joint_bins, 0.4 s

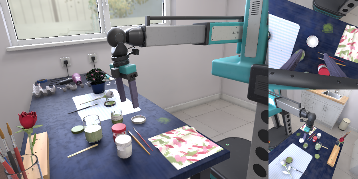R joints -89 93 270 -1 -99 -12, 68 760 112, 2 -11 -99, -98 -19 0, 84. Torso joints 567. Camera -620 1025 410, 87 -37 -32, -41 -91 -8

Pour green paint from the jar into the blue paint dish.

133 123 171 112 114 72 167 128
